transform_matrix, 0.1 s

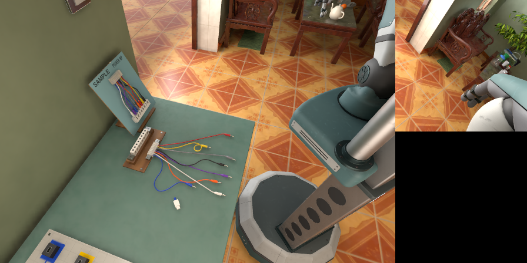R 587 -334 242, 0 0 -100, 83 -56 0, 96, tips 15 -12 123, 21 106 124, 4 106 125. Base. Camera -168 661 704, 56 -27 -78, -43 -90 1
matrix: 0.562 0.827 0.003 0.587 0.827 -0.562 0.004 -0.334 0.005 0.000 -1.000 0.242; gripper: 0.096; thumb: 0.015 -0.012 0.123; index: 0.021 0.106 0.124; middle: 0.004 0.106 0.125
base: 0.000 0.000 0.000

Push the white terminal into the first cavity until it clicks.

matrix: 0.563 0.827 0.002 0.587 0.827 -0.563 0.003 -0.333 0.003 0.000 -1.000 0.242
base: 0.000 0.000 0.117
